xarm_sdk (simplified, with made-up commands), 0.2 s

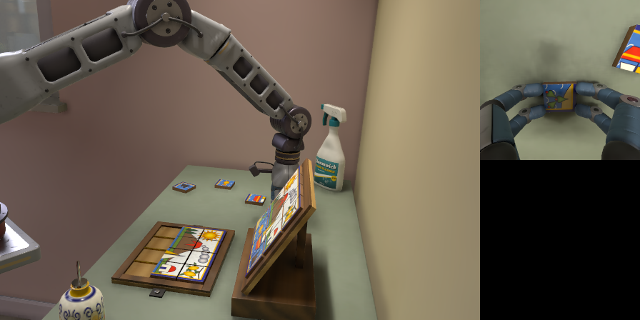R 936 -252 777, 0 1 -100, 72 70 0, 44, tips 19 -30 130, 18 30 131, -18 30 131, -18 -30 131. Base. Camera 142 -841 1242, 69 65 -31, 69 -72 4
arm.set_servo_cartesian([935.8, -252.3, 776.7, 179.9, -0.4, 134.3])
arm.set_gripper_position(296)
arm.move_thumb(18.6, -30.1, 130.5)
arm.move_index(18.4, 29.7, 130.6)
arm.move_middle(-18.4, 30.2, 131.1)
arm.move_ring(-18.4, -29.9, 130.8)
base.move(0.0, 0.0, 0.0)

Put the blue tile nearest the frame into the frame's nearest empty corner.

arm.set_servo_cartesian([936.0, -252.3, 776.5, 179.9, -0.3, 134.3])
arm.set_gripper_position(285)
arm.move_thumb(18.6, -31.6, 131.6)
arm.move_index(18.4, 26.7, 129.6)
arm.move_middle(-18.4, 26.2, 130.1)
arm.move_ring(-18.4, -26.9, 129.8)
base.move(0.1, -0.1, 0.0)
